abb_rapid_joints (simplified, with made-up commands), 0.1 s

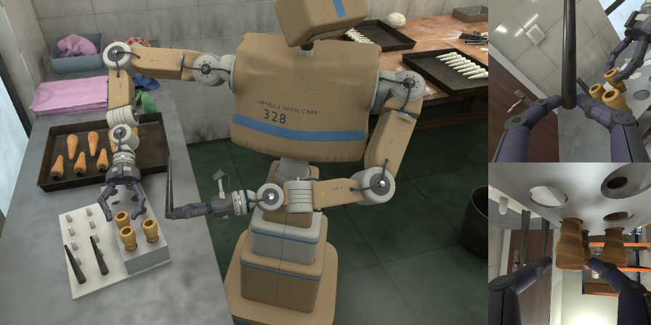R joints 30 94 -63 120 9 -8 -11, 452 -408 131, 85 32 -42, -35 94 1, 46, tips 0 -31 146, 0 31 146. L joints 58 -7 -69 70 -9 -8 104, 481 -241 211, 39 -92 -7, -75 -27 -60, 16, tips 0 15 146, 0 -17 146. Torso joints 495. Base. Camera 1025 70 863, -75 -19 -63, -24 97 0
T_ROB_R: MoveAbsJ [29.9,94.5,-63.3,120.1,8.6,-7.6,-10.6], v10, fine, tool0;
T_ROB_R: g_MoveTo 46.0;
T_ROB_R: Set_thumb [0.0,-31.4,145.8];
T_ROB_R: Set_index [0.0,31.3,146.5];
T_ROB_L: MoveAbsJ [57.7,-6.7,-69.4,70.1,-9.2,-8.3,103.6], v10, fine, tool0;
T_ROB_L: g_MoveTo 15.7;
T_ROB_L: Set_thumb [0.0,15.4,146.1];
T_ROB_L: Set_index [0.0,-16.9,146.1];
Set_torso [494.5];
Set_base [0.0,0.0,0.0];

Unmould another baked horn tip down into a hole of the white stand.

T_ROB_R: MoveAbsJ [33.7,97.6,-58.1,121.4,2.8,-3.3,-5.3], v300, fine, tool0;
T_ROB_R: g_MoveTo 46.5;
T_ROB_R: Set_thumb [0.0,-32.3,145.8];
T_ROB_R: Set_index [0.0,32.3,146.4];
T_ROB_L: MoveAbsJ [55.2,-6.8,-66.5,69.8,-10.0,-8.7,109.9], v150, fine, tool0;
T_ROB_L: g_MoveTo 0.1;
T_ROB_L: Set_thumb [0.0,8.7,143.7];
T_ROB_L: Set_index [0.0,-5.3,142.3];
Set_base [0.1,0.1,0.0];
